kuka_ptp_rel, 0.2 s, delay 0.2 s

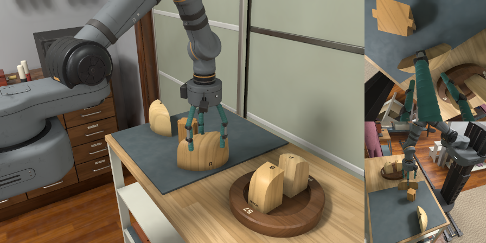R joints -2 -9 48 109 -6 27 -94, 566 79 108, -1 1 -100, 99 13 -1, 96. Torso joints 909. Base. Camera 79 -654 612, 44 78 -44, 86 -51 -5

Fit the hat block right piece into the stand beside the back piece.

PTP_REL {A1 0.01, A2 -0.01, A3 1.43, A4 -0.32, A5 0.41, A6 -1.30, A7 0.26}
GRIP(76.4)
